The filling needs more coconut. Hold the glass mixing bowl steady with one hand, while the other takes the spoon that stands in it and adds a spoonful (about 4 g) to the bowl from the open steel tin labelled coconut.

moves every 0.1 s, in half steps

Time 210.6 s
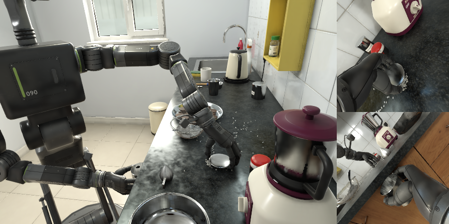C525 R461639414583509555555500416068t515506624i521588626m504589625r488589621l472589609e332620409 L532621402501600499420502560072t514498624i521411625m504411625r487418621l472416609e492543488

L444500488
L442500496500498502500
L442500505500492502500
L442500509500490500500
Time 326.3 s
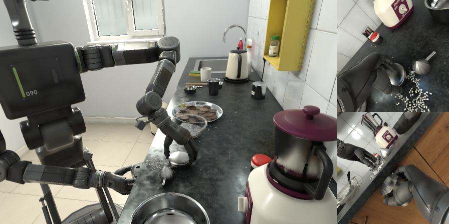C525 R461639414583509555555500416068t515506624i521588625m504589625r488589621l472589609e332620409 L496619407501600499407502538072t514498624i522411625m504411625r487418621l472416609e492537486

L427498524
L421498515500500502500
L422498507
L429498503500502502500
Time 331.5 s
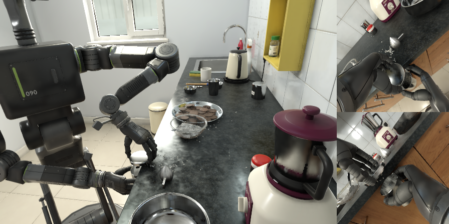C525 R461639414583509555555500416068t515505624i521588625m504589625r488589621l472589609e332620409 L460620413500600500406500534072t514498624i522411625m504411625r487418621l472416609e491542471

L460498505
L468496505
L486492501
L504488499
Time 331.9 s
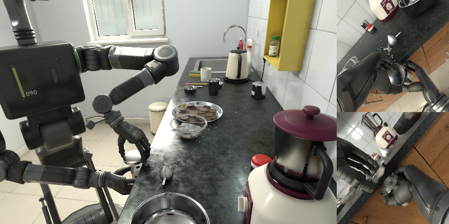C525 R461639414583509555555500416068t515505624i521588625m504589625r488589621l472589609e332620409 L455620413500600500406500534072t514498624i522411625m504411625r487418621l472416609e490544466

L530488496
L550494493
L570496491500500498500
L581498488
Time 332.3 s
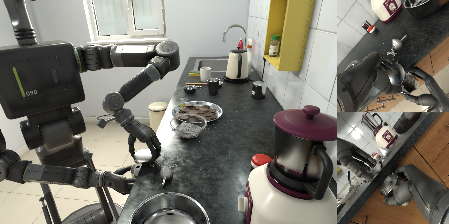C525 R461639414583509555555500416068t515505624i521588625m504589625r488589621l472589609e332620409 L465619412500600500406500534072t514498624i522411625m504411625r487418621l472416609e492541474

L586498489
L586496489500500498500
L584496490
L583498486500500498500
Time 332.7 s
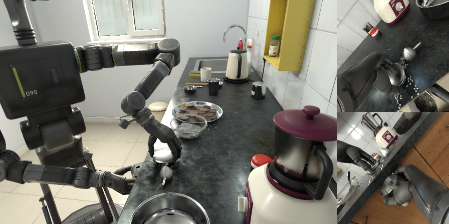C525 R461639414583509555555500416068t515505624i521588625m504589625r488589621l472589609e332620409 L486619410500600500406501534072t514498624i522411625m504411625r487418621l472416609e492539484

L571498480
L555496478500500498500
L530496485
Rt502522498r500496500 L509498494
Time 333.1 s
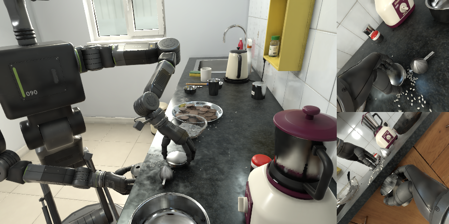C525 R461639413583509555555500416068t515505624i521588625m504589625r488589621l472589609e332620409 L496619406501600500406501534072t514498624i522411625m504411625r487418621l472416609e492539485

hold
hold
hold
hold
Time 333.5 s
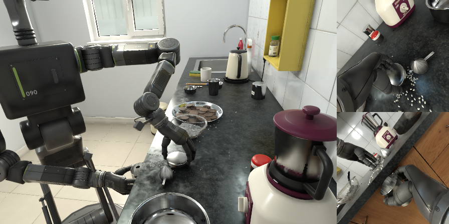C525 R461639414583509555555500416068t516506624i521588625m504589625r488589621l472589609e332620409 L496619406501600500406501534072t514498624i522411625m504411625r487418621l472416609e492539485

hold
hold
hold
hold
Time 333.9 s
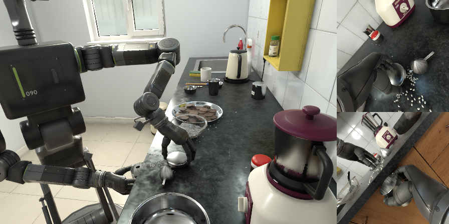C525 R461639414583509555555500416068t516506624i521588625m504589625r488589621l472589609e332620409 L496619406501600500406501534072t514498624i522411625m504411625r487418621l472416609e492539485

L476496511498500498500
L450496523e499500506
Rt500522498 L426496525498498498500e501496496
L416496520
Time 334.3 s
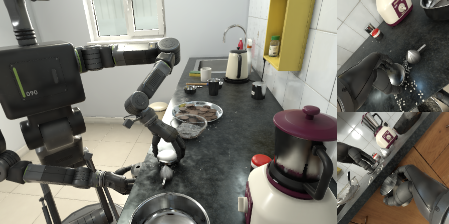C525 R461639414583509555555500416068t516506624i521588625m504589625r488589621l472589609e332620409 L485618410502600498406503533072t514498624i522411625m504411625r487418621l472416609e492539485

L419498532
L431500548500500500500
L449500558498500500500
L467500556
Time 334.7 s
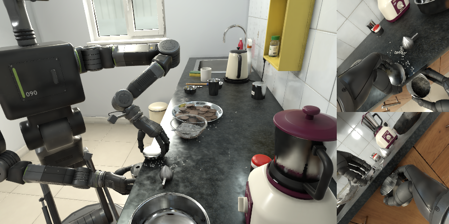C525 R461639414583509555555500416068t516506624i521588625m504589625r488589621l472589609e332620409 L472619420503600497406504533072t514498624i522411625m504411625r487418621l472416609e493541486

L483506532
L493510506
L499508488
L502502481
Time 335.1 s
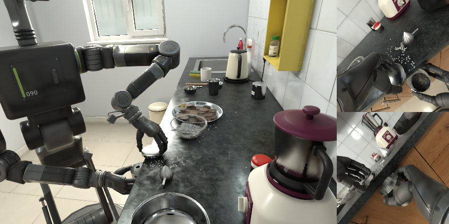C525 R461639414583509555555500416068t516506624i521588625m504589625r488589621l472589609e332620409 L471620422502600497406503533072t514498624i522411625m504411625r487418621l472416609e492542488

L504498471
L506498460
L505498456
L505498456500498500500
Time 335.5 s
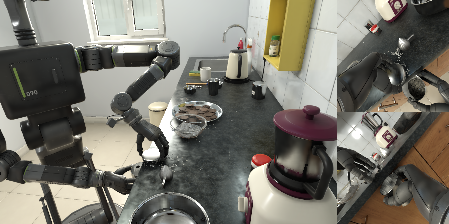C525 R461639414583509555555500416068t516506624i521588625m504589625r488589621l472589609e332620409 L473620414502600497406503533072t514498624i522411625m504411625r487418621l472416609e492542482

L504498462500494500500
L502498473500492500500
L498492482500490500500
L491486488500490498500
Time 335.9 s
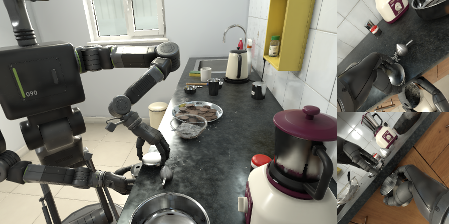C525 R461639414583509555555500416068t516506624i521588625m504589625r488589621l472589609e332620409 L473620409502600497404503527072t514498624i522411625m504411625r487418621l472416609e492542476

Rt499522499 L482488482500488498500
L475494471502488498500
L472498465503488497500e483500432
L472498467503488497500e482498436
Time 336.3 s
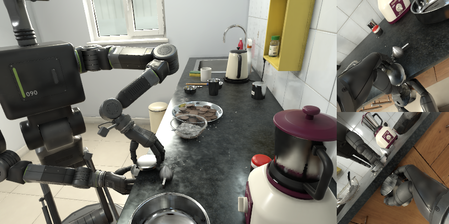C525 R461639414583509555555500416068t514505624i521588625m504589625r488589621l472589609e332620409 L469619404504600498402504520072t514498624i522411625m504411625r487418621l472416609e490542465

L484504481502488498500e487504460
L497510495502488500500e495514485
L511508502500488500500e500510500
L517502504500490500500
